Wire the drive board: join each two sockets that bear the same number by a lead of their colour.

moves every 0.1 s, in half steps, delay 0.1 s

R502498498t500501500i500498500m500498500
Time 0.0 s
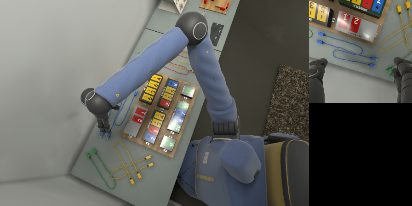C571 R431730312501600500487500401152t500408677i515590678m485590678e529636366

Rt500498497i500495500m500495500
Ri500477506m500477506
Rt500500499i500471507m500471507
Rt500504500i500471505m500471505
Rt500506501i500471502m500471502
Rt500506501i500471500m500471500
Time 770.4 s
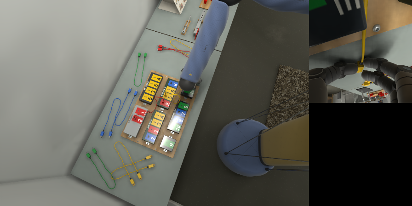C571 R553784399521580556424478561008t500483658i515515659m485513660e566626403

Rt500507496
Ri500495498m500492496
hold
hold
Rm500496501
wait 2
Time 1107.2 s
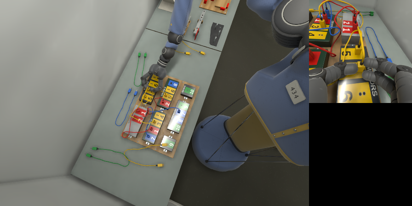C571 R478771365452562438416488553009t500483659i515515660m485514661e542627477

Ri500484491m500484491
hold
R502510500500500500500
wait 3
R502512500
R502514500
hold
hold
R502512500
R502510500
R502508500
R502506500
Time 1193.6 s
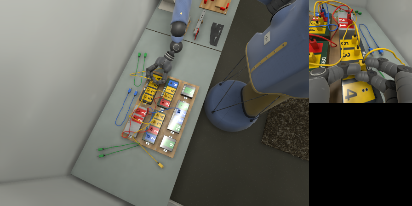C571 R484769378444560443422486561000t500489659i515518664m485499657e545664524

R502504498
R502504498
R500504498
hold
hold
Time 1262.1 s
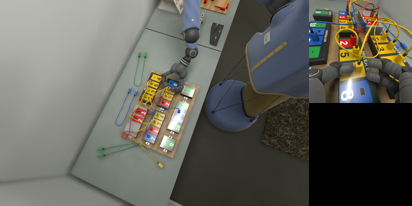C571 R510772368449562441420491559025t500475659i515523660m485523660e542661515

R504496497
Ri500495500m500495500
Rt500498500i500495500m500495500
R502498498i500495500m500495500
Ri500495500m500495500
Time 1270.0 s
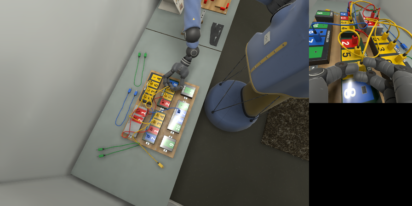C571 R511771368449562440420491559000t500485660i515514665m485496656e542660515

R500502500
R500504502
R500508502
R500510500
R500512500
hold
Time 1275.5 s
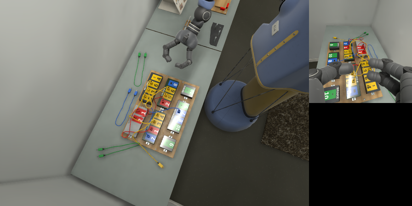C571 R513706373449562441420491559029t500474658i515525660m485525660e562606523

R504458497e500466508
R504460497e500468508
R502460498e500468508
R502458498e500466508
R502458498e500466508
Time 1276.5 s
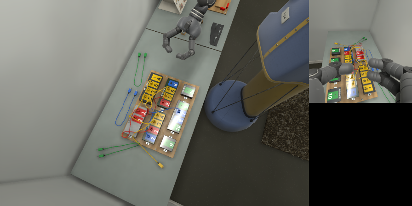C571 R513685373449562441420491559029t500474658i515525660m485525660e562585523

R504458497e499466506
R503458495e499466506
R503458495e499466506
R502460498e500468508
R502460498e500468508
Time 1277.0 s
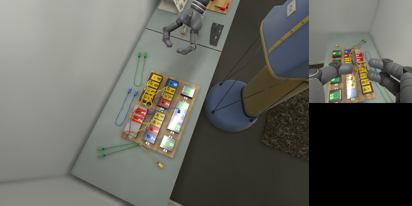C571 R513674373449562441420491559029t500474658i515525660m485525660e562574523

R504456497e500466508
R504454497e500464508
R504454497e500464508
R504458497e500466508
R504460497e500466508
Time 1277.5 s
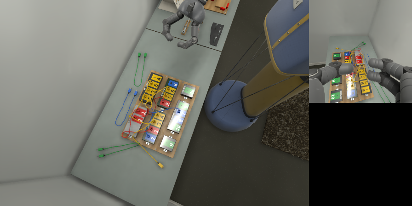C571 R513663373449562441420491559029t500474658i515525660m485525660e562563523

R502456498e500466508
R501454496e500464508
R503456495e500464508
R504456497e500464508
R504456497e500464508
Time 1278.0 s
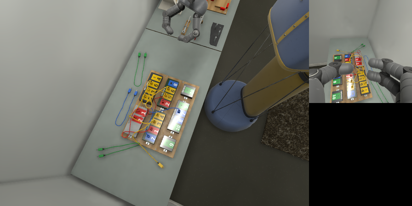C571 R513653373449562441420491559029t500474658i515525660m485525660e562553523

R504462497e498468509
R504470497e495474507
R502476498e495482507
R501484496e498492509
Re500502508
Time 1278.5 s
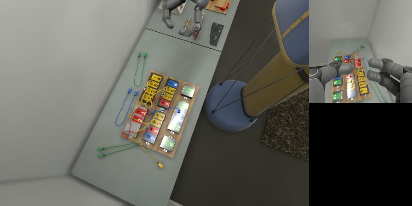C571 R513645373449562441420491559029t500474658i515525660m485525660e561543523

hold
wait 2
B500502500
B499509500
B498518499
B498527498
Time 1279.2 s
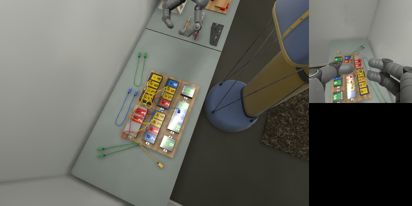C571 R513645372449562440420491559029t500474658i515525660m485525660e561543521

B497535498
B496544498
B495551498
B495558498
B494563497
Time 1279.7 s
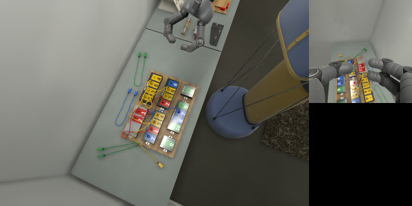C571 R515645353449562441420491560029t500474658i515525660m485525660e563542501

B494567497
B494571497
B494573497
B493574497
B493572497
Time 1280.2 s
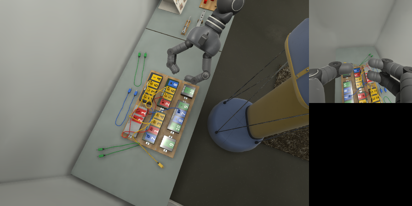C571 R517645320448562441421491561029t500474658i515525660m485525660e568543468

B493571497
B494568497
B494565497
B495560497
B495554498
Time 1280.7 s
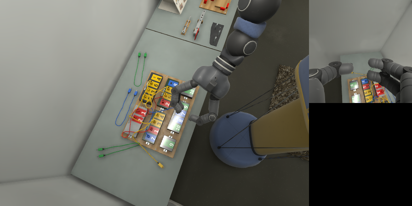C571 R519645286447562442422491561029t500474658i515525660m485525660e572543434

B496546498
B497538498
B497530499
B498521499
B499512500
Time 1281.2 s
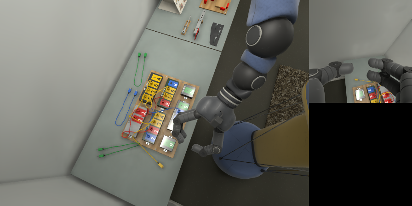C571 R520645264447562443422491562029t500474658i515525660m485525660e574543413

hold
hold
hold
hold
hold
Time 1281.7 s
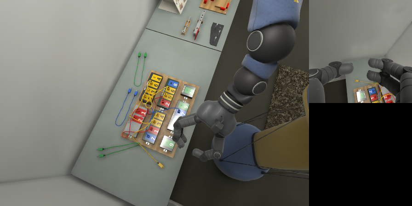C571 R520645262447562442422491562029t500474658i515525660m485525660e574543410

hold
R503498495
R502498498
R501498496498502498500
R498496492495504497500
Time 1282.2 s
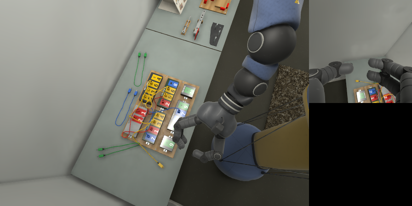C571 R520645261447562443422491562029t500474658i515525660m485525660e574543409

R498496488493504497500
R497496486491504496500
R499498484491506496500e488530511
R496496482489508494500e486532509
R494496479487508495500e485532507
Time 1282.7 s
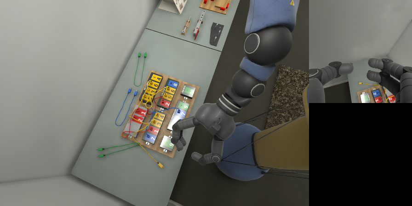C571 R519644259447560441424497565029t500474658i515525660m485525660e572546409

R494494479484510493500e485534507
R493496477484510491500e483538508
R491494477482512489500e483540508
R491494475482512489500e481544508
R489494474480514490500e481546508
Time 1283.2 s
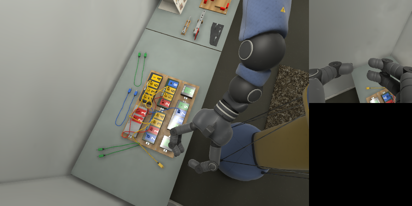C571 R517643254446557438431513571029t500474658i515525660m485525660e568553409

R486492472477514488500e481550508
R487492474475516487500e482552510
R487492474474516485500e480556510
R485492475472516485500e481556508
R480492473470518484500e479564508
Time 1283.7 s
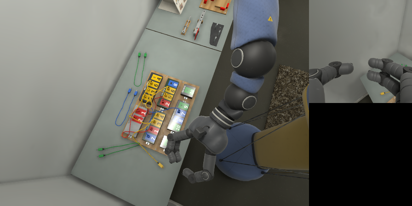C571 R513642247444551435444535575029t500474658i515525660m485525660e562563408

R481492475470520482500e479568506
R479492476469520480500e481568508
R477492478467520480500e483570508
R476492480465520481500e486570509
R474492483463522479500e485574507
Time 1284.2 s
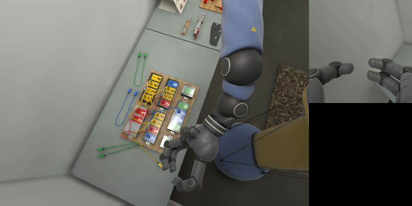C571 R506640242440543432466563570029t500474658i515525660m485525660e557578408

R471494486463522477500e487578509
R469496488463524477500e486580503
R467496490462524475500e488582502
R466496495460524475500e491582504
R463498499460524475500e495582507
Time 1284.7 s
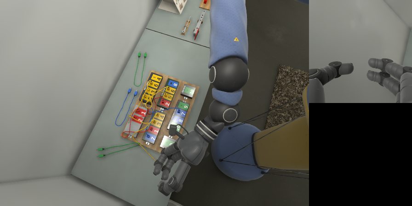C571 R498639238435535433496587549029t500474658i515525660m485525660e553596408

R462502504458526474500e497586507
R462504506458526474500e499584504
R461508510458526474500e503584504
R460512514458528474500e503584504
R457512519458528474500e507586503
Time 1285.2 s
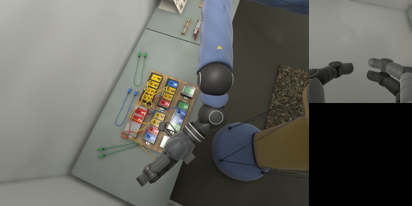C571 R487640240428529437527595512029t500474658i515525660m485525660e552615408

R458516523458528474500e510586500
R459520527456528474500e513584505
R458526533456530474500e515582505
R459530537456530472500e518586500
R459532539458530474500e520584498
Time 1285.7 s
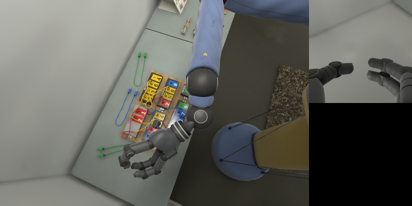C571 R475646247420526446548581468029t500474658i515525660m485525660e554636408

R459538541458530476500
R463542546458532476500
R463544550458532476500
R466546552459532478500
R468548553459534480500
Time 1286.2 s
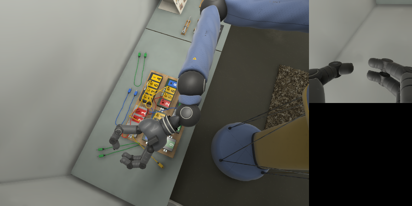C571 R463656259414529458551548429029t500474658i515525660m485525660e559656407

R469546557461536481500
R470540561464538483500
R467532568464540485500e527570482
R466522574467544486500e525570474
R469518580471548488500e522566469
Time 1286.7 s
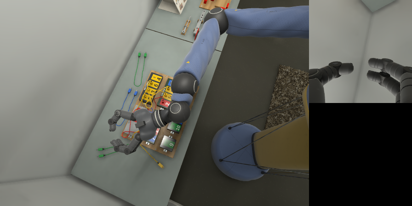C571 R454668276409534476529511405029t500474658i515525660m485525660e566674405

R476516584473550487500
R483524587473550487500
R491528588475550487500
R500536588478550484500
R509542582478546484500
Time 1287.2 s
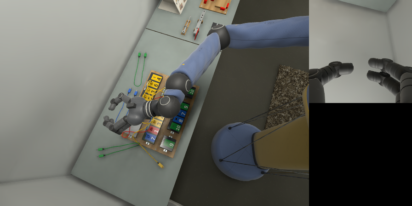C571 R447675300410544505487485402029t500474658i515525660m485525660e573690397

R516548576480544484500
R521550573482544483500
R526552568482542481500
R529552563484538483500
R532552557486534482500
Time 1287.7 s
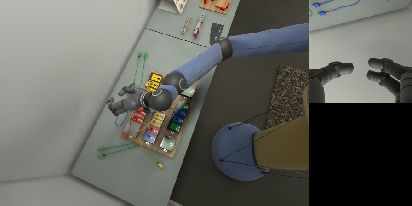C571 R450689321426561528448473419029t500474658i515525660m485525660e579703389

R533550552487534484500
R534548544489530486500
R534544538491528486500
R533540532491526486500e516524476
R532536526491522487500e516524476
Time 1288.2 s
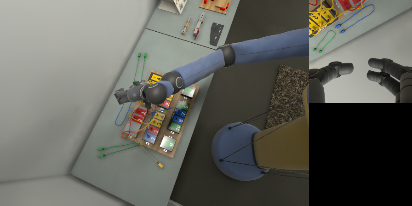C571 R459703335444574538424474440029t500474658i515525660m485525660e585711385

R529532523492520489500e513520485
R524524520494516491500e510514490
R522522516496514493500e508512490
R518518511497510495500e507508493
R514512507497508496500e505506495
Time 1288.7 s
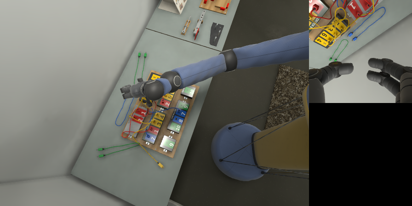C571 R465712342458581540413478455029t500474658i515525660m485525660e589716381

R509504504499506496500
R506500501
hold
hold
hold
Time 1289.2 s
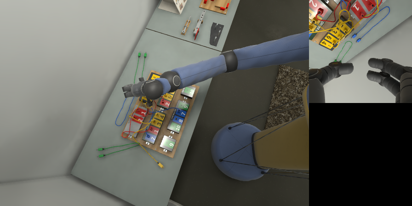C571 R467714344462583541411480459029t500474658i515525660m485525660e590717380

hold
hold
hold
R501496496
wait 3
R481512516498512500500
R456528535498524498500
R440542547499538496500
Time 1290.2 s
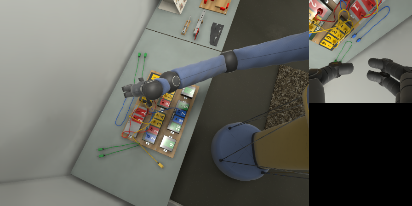C571 R466715345463583542410479462029t500474658i515525660m485525660e589716380

R440550547501548496500
R444556544504554497500
R451562541506556499500
R458570535509554502500
R463576530511550504500
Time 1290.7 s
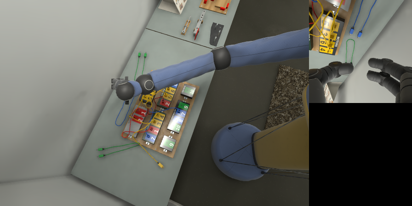C571 R451730357487583554401483503029t500474658i515525660m485525660e574703377

R474578524511540504500
R483572518509528504500
R492558512505514503500
R495540507
R500520500
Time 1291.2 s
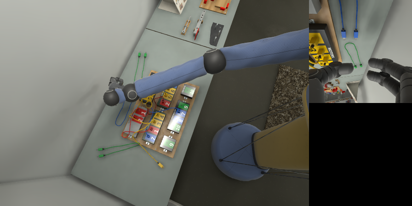C571 R444749364505578562407480532029t500474658i515525660m485525660e565694367

R502506500
hold
hold
R500528498
R498558500t500502499i500498499m500498499
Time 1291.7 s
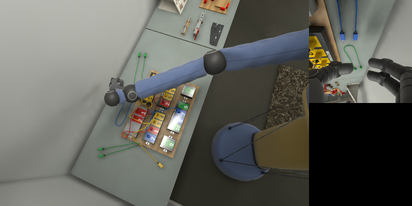C571 R444752364504578562407479532029t500474658i515525660m485525660e565694366

R501582504t500502500i500497500m500498500
R499584504t500502499i500498499m500498499
R500578502t500505499i500496499m500496499
R500560502t500500501i500499500m500499500
R502546502t500502499i500497499m500498499
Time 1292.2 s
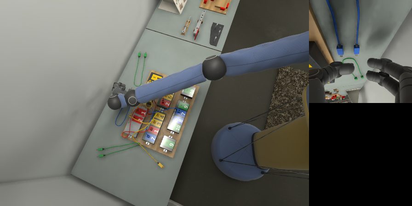C571 R443772366505578562407480532024t500476657i515523660m485523659e564695358

R502532502t500498501i500501501m500501501
R502514500
R502502498
hold
hold
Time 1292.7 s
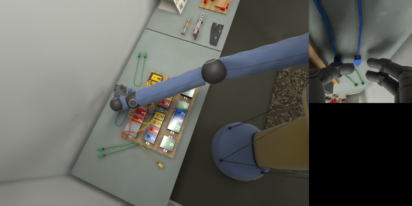C571 R443780366504578562407479532024t500476658i515522660m485522660e563695355

hold
hold
hold
R504494499
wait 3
R494504479
R487512464502500500500
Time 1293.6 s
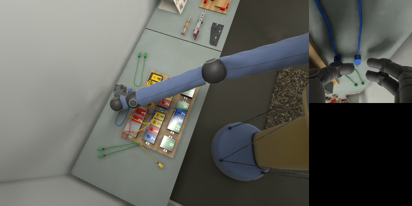C571 R443780366504578562407479532024t500476658i515522660m485522660e564695355

R488514462
R495514476
R502510489
R506506499
R509500506
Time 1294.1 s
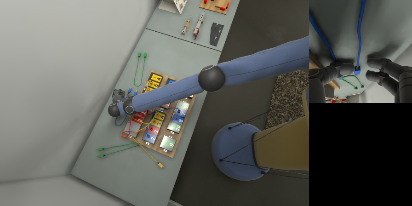C571 R440784360505577563407480532024t500476658i515522660m485522660e558688342

R510498510
R511500514
R511498514t500500501
R511498516
R513498516
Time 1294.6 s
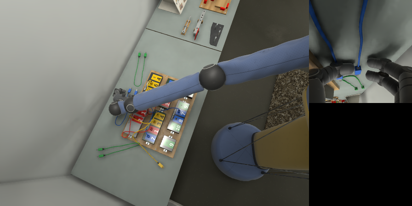C571 R441784362504578562407480532024t500476658i515522660m485522660e560690345

R511498516t500499501
R511498516
R511498516
R511500514
R511498514
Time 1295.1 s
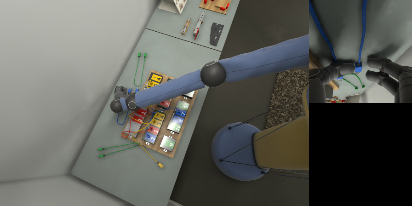C571 R443784366505578562407480532023t500476659i515522660m485522660e562694351

R511498514
R507500507
R504500497t500499500
R503502493
hold
